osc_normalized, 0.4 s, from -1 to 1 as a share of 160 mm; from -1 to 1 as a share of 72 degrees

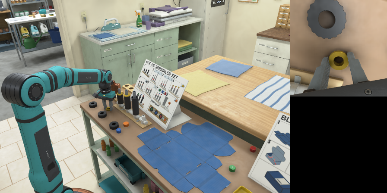R 614 72 17, 0 0 -100, -11 99 0, 34. Base. Camera -327 -784 793, 74 45 -49, 50 -87 -4

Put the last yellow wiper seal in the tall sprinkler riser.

[0.001, -0.033, 0.399, 0.000, 0.002, -0.048, 0.40, 0.000, 0.000, 0.000]
